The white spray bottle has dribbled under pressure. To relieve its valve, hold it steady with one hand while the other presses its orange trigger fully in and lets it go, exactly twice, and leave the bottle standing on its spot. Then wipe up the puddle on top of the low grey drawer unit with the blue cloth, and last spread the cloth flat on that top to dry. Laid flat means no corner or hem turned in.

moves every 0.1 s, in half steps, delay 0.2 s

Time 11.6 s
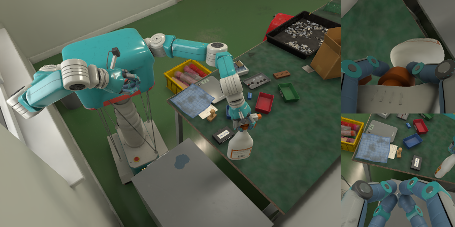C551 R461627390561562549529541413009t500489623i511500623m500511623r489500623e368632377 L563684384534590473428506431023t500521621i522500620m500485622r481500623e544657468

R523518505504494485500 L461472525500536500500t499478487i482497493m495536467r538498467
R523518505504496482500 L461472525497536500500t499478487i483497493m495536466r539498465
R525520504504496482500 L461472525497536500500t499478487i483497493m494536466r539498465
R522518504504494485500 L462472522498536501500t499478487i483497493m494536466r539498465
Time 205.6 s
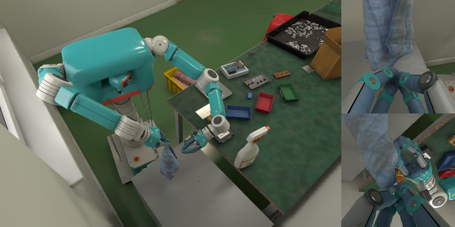C551 R482693370558580518563443553000t500498623i506500628m500504627r493500628e389628389 L503729380419546464441435548000t500504621i508500625m500494625r492500625e537703472

Lt500498499
Li493500496
Lr507500496
hold
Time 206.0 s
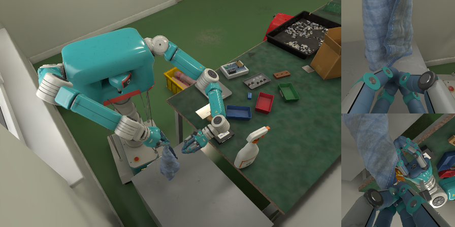C551 R482693370558580518563443553000t500498623i506500628m500504627r493500628e389628389 L503729380419546464441435548000t500504621i508500625m500494625r492500625e537703472

hold
hold
hold
hold
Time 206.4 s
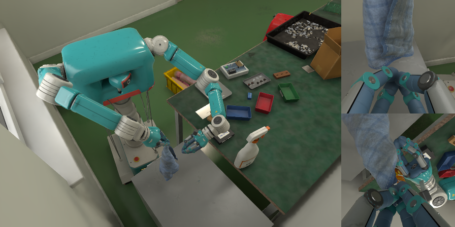C551 R482693370558580518563443553000t500498623i506500628m500504627r493500628e389628389 L503729380419546464441435548000t500504621i508500625m500494625r492500625e537703472

hold
hold
Lt500499498
hold
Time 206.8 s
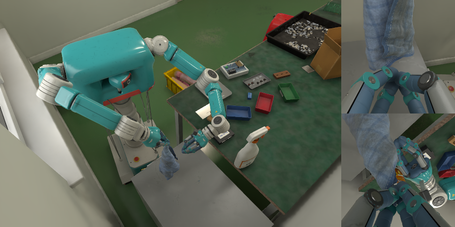C551 R482693370558580518563443553000t500498623i506500628m500504627r493500628e389628389 L503729380419546464441435548000t500504621i508500625m500494625r492500625e537703472

hold
hold
hold
Li494500497r506500497
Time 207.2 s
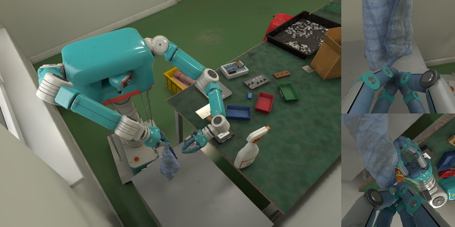C551 R482693370558580518563443553000t500498623i506500628m500504627r493500628e389628389 L503729380419546464441435548000t500504620i508500625m500494624r492500625e537703472

hold
R498496501497498500500 Lt500500499i496500497m500506496r504500497
R498496501493492497500 L498496501t500508501i504500499m500498498r496500499
R501496502488482497500 L498494501t500516502i514500500m500488499r486500500
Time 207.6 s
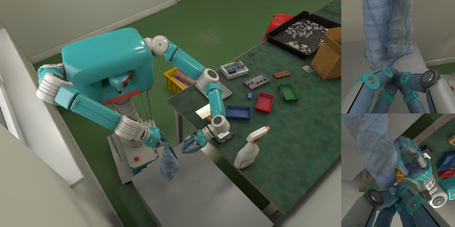C551 R482693370558580517563443553000t500498623i506500628m500504627r493500628e389628389 L503729380419546464441435548000t500505620i508500625m500494624r492500625e537703472

R501498502481472494500 L496492501500502500500t500518502i516500501m500485500r484500501
R500498503474462491500 L494492499499502498500t500511501i512500500m500487500r488500500
R498496501467456489500 L494490499499504498500m500493500
R498496501465452488500 L494490499497504500500i501500499r499500499
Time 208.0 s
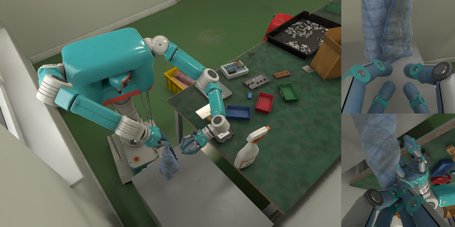C551 R483693370557580518547450572000t500498623i506500628m500504627r493500628e388629387 L502728379419547464441436549026t500522622i522500625m500482623r478500625e537702471

R500498503465452488500 L493490500497504500500t500499500
R500496503465452488500 L494490499t500499501i499500500r501500500
R500496503463450490500 L494490499499504498500i499500500r501500500
R498498501466454490500 L494492499499504498500
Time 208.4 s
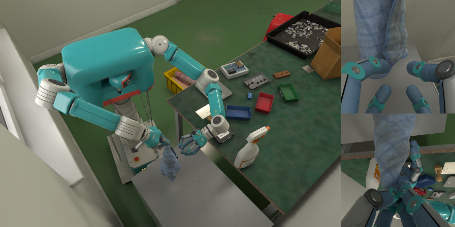C551 R483693370558580517512470595000t500498623i506500628m500504627r493500628e386631385 L501727379418547466442437552029t500522622i523500624m500479623r477500624e537702470

R500496500471460491500 L496492501i499500499r501500499
R498496501477468492500 L496492501500502500500
R500496503484478494500 Lt500499500
R500496503490488497500 L498494501499502498500i499500500r501500500
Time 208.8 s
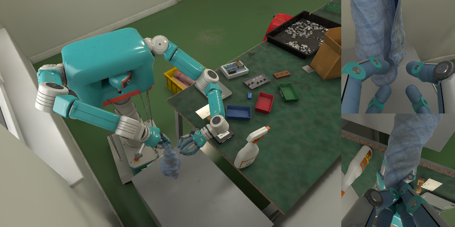C551 R482693370558580517479494598000t500498623i506500628m500504627r493500628e385634383 L500726379418547468443437553029t500522623i522500623m500479623r478500623e537701469

hold
hold
hold
hold
